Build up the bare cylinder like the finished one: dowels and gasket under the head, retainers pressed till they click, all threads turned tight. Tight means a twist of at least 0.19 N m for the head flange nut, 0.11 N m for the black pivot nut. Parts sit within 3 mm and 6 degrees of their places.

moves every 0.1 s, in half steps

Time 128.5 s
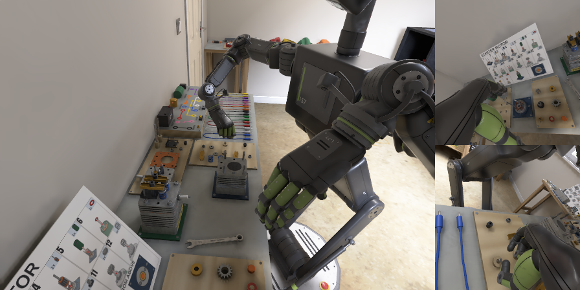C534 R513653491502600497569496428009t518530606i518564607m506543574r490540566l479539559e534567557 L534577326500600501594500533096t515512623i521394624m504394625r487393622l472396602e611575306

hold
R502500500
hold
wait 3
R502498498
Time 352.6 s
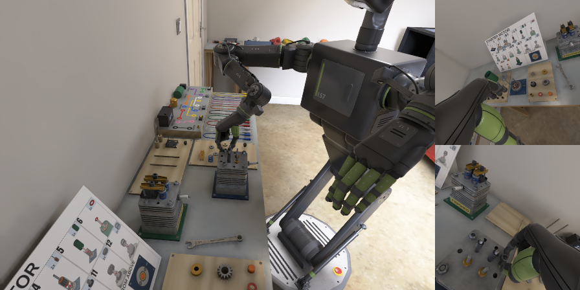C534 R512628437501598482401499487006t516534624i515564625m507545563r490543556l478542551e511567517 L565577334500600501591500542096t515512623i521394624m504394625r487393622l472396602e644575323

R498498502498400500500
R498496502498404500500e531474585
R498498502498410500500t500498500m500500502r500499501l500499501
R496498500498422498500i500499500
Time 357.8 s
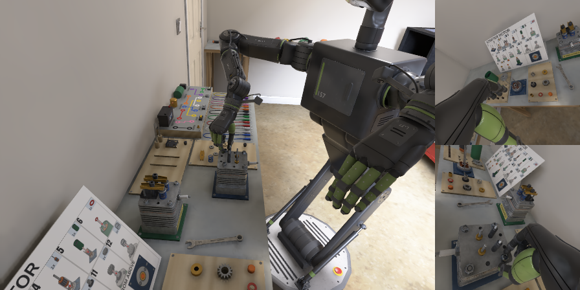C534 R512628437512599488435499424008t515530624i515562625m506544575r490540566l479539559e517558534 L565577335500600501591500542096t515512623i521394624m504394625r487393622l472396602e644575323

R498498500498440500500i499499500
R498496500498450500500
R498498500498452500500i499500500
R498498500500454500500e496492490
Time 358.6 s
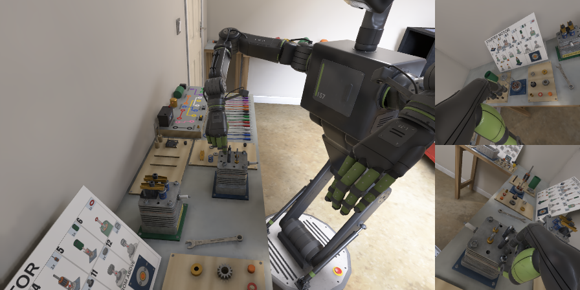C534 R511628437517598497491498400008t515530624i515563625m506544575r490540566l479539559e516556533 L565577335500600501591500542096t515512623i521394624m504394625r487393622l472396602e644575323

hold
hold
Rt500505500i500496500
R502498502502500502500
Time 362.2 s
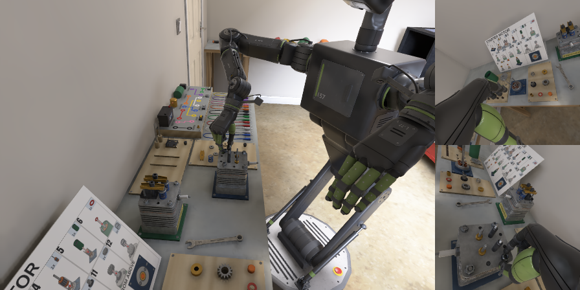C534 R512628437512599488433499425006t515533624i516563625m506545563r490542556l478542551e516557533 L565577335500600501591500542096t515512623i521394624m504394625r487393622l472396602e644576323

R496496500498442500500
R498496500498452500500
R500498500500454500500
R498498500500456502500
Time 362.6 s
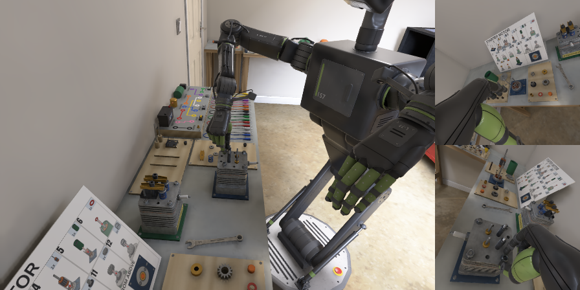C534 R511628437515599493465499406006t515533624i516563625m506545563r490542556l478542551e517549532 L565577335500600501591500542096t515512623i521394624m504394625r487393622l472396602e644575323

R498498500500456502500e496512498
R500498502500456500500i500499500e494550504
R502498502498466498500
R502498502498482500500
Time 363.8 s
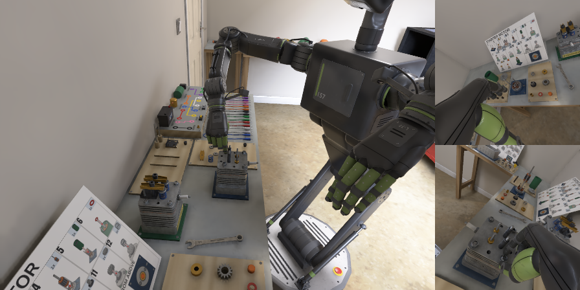C534 R511628437517598497491499400004t515533624i516561625m507543574r490541566l479539560e516555532 L565577334500600501591500542096t515512623i521394624m504394625r487393622l472396602e644575323

R502500502500532502500t501509497i501492497m500500497r500500497l500500497
R504498504500546500500t501507498i501494498l501500497e506478506
R504498504500550500500m500500497e507508516
R504498504500552500500m500500497r500500497l501501497
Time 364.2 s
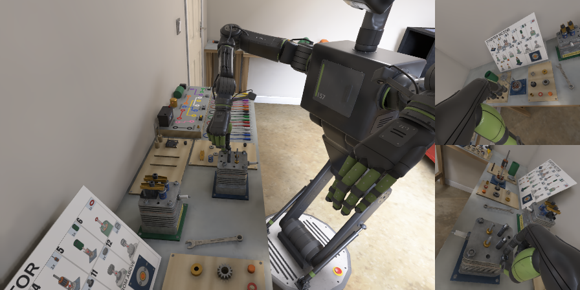C534 R512628437515599492459499409002t514535623i516560625m507543571r490540563l479539557e517553534 L565577334500600501591500542096t515512623i521394624m504394625r487393622l472396602e644576323

R502498504500554500500t502506498i501493498m500500497
R502498504500556500500m500500497r500500497
R502498504500570500500t502508498i501490497m500500497r500500497l500500498
R502498504500584500500t501506498i501491497m500500497l500500498
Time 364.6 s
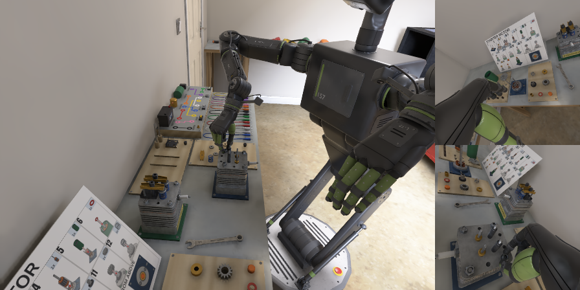C534 R512628437510598486421499438001t515536623i516561625m507544567r490540559l479540554e517559534 L565577334500600501591500542096t515512623i521394624m504394625r487393622l472396602e644576323

R504498502498594500500t501507498i501490497m500500497r500501497l500500498
R504498502500600500500t501509497i502488496m500500497l500501498e467522407
R504498502500604500500t501510497
R504498502502604502500m500501498r499501499e478526377
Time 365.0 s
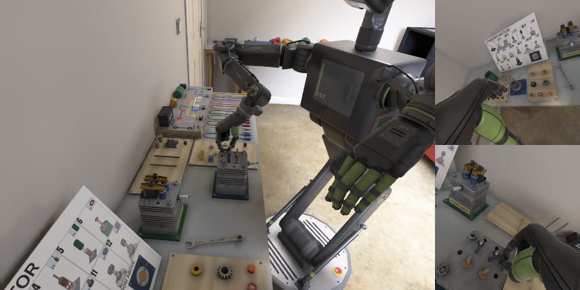C534 R512628436498598481400499508001t515536623i516560625m507544564r491541557l479541551e511565516 L565577334500600501591500542096t515512623i521394624m504394625r487393622l472396602e644575323

R506498502502594502500t501511497i501488496l500501499
R506498502502578500500r499502499e495508414
R504498504502550500500i502488496e498490444
hold
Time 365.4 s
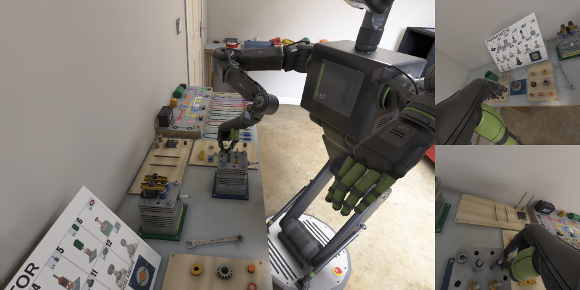C534 R512628436489598485416499554001t515537623i516560625m507545563r490543556l478542551e509568498 L565577334500600501591500542096t515512623i521394624m504394625r487393622l472396602e644575323

R502498504500504500500
hold
Rt500509497i501488496
R502498502500496498500t500504499i500495499
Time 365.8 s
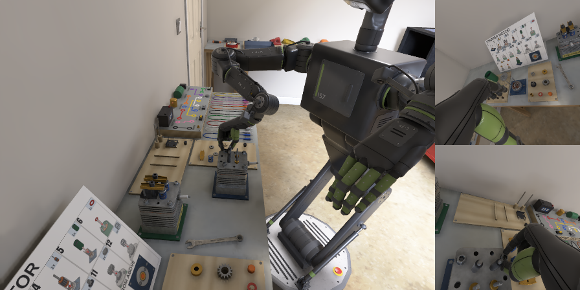C534 R512628436489598485416499554001t515537623i516561625m507545563r490543556l478542551e509568498 L565577334500600501591500542096t515512623i521394624m504394625r487393622l472396602e644575323

R502498502500490500500t500499500i500501500
R500498504500472500500t500498500i500502500
R500498506500450500500e500476548
R498498506500428500500
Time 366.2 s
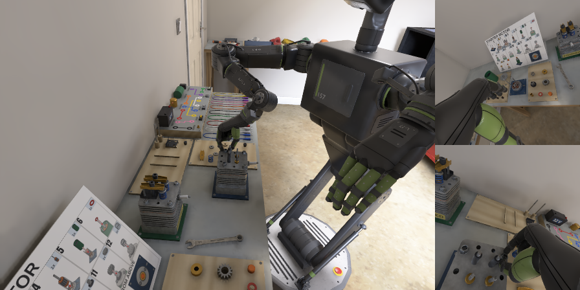C534 R512628436494598483404499528004t515535624i516563625m507545563r490543556l478542551e509565503 L565577334500600501591500542096t515512623i521394624m504394625r487393622l472396602e644575323

R496498504500410500500
R496498504498402498500e522474613
R498498504498400498500
R498496502498402500500i501499500
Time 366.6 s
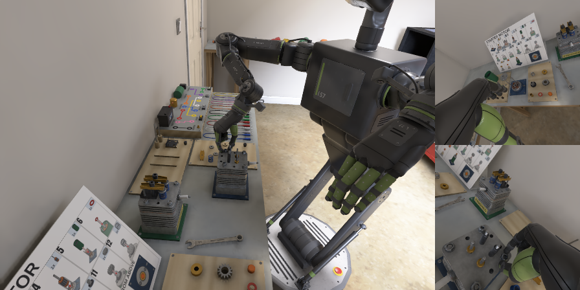C534 R512629437507598484410499457005t515535624i516563625m507545563r490543556l478542551e513560525 L565577335500600501591500542096t515512623i521394624m504394625r487393622l472396602e644575323

R498498502498404500500e530476567
R498498500498418500500e519460533
R498496498498438500500
R498496498498452500500t500498500i500499500m500500501r500499501l500500501e502460494
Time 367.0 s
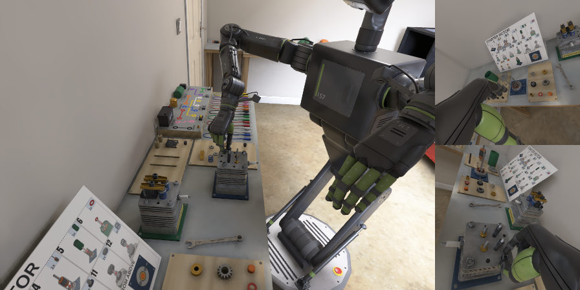C534 R512628437514598490446499416004t515535623i517563625m507545563r489543556l478542551e517553534 L565577335500600501591500542096t515512623i521394624m504394625r487393622l472396602e643576323

R498498500500456500500
R498498502500458500500
R498498502500458500500m500499502r500500502l500499501e498492492
R500496500500460500500i499500500m500499504r500500502l501498502e496530506
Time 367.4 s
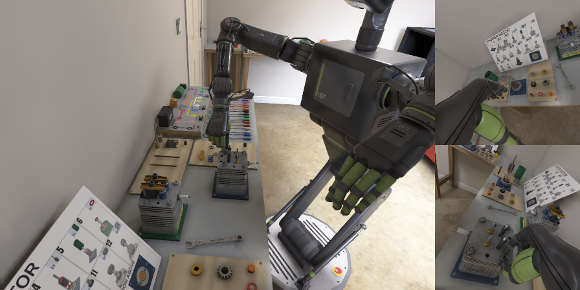C534 R511628437516599495475499403006t515533624i517562625m507544565r490542557l478541552e517547531 L565577334500600501591500542096t515512623i521394624m504394625r487393622l472396602e644575323

R502498500500458500500t500499501e494556512
R502498502498470500500r500499502l500500502
R502498504498488500500l500500501
R502498502m500500502r500499503l500500502
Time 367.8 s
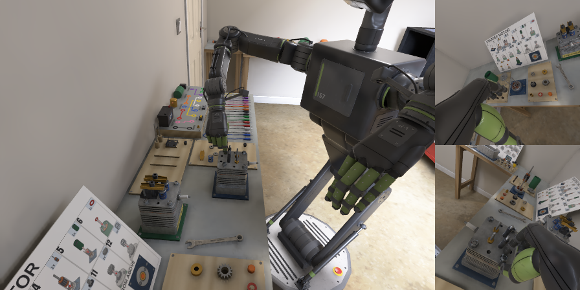C534 R511628437517598497491498400007t515532624i516562625m507543568r490541560l478540554e516554532 L565577335500600501591500542096t515512623i521394624m504394625r487393622l472396602e644575323

Rt500499500m499500504r500498503l501499503
Rt500503500i500498500m499500506r500499506l501499505
R502500502500498500500t500504499i500497499
Rt500502500i500499500
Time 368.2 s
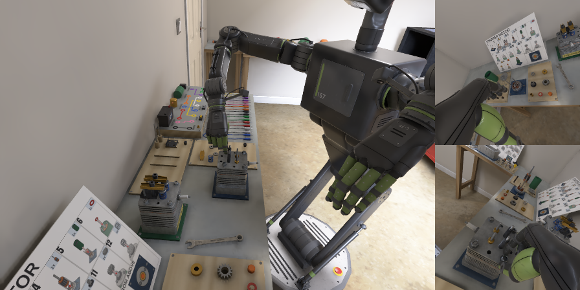C534 R511628437517598497492498400004t515534624i516561625m506543573r490540566l479539559e516555532 L565577334500600501591500542096t515512623i521394624m504394625r487393622l472396602e644575323

Rt500503499i500498499
R500498500500500502500t501508498i501493498m500500499r500500498l500500499
R500498502500514502500t501513496i502487496m500500497r500500497l500500497
R502498502500534500500t501514496l501500497
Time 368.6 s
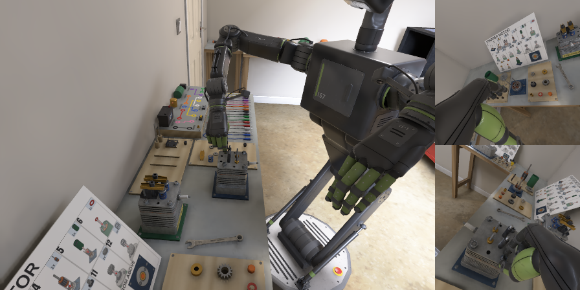C534 R511628437516599496485498401001t515535624i516559625m506543572r490540564l479539557e516554532 L565577335500600501591500542096t515512623i521394624m504394625r487393622l472396602e644575323

R502498504500544500500m500500497r500500497e506470504
R504498504500546500500i501489496m500500497r500500497l501501498
R504498504500548500500m500500497l500500498
R502498502500548500500i502488496m500500497r500500497l500500498
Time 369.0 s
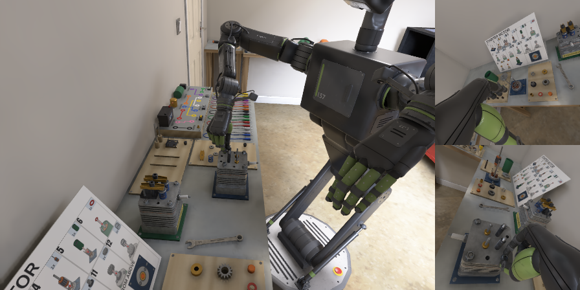C534 R512628437514599491452499412000t514536624i516559625m506544568r490540561l479539555e517550533 L565577334500600501591500542096t515512623i521394624m504394625r487393622l472396602e644575323

R502498502500548500500m500500497l500500498
R504500504500556500500
R504500504498574500500t503512496m500500497r500501498l500501498
R504498502498590500500
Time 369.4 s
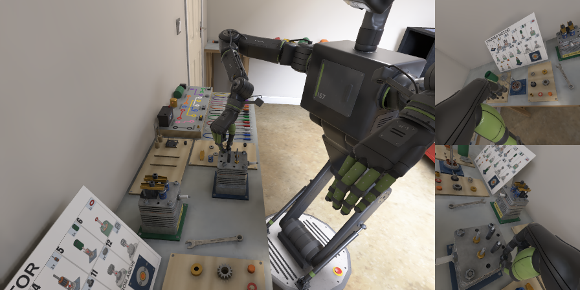C534 R512628437508598484417498445000t515537624i516560625m506544565r490541558l479540553e516558533 L565577335500600501591500542096t515512623i521394624m504394625r487393622l472396602e644575323

R504498502500598500500e467522419
R506500502500602500500t502511496m500501498r500501498l500501499
R506500500500604500500e472522379
R506500500502600500500
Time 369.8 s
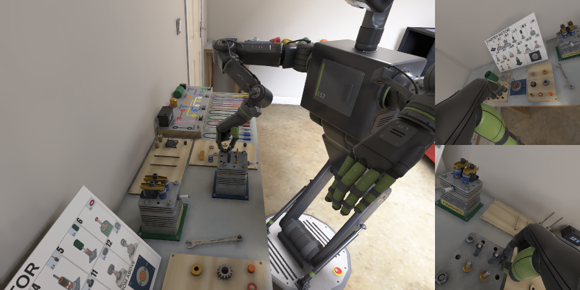C534 R512628436496598481401499517001t515536624i516559625m506545563r490542556l478541551e510563513 L565577334500600501591500542096t515512623i521394624m504394625r487393622l472396602e644575323

R506498500502586500500r500502499l500501499
R506498500502564500500
R504498502502534500500
hold
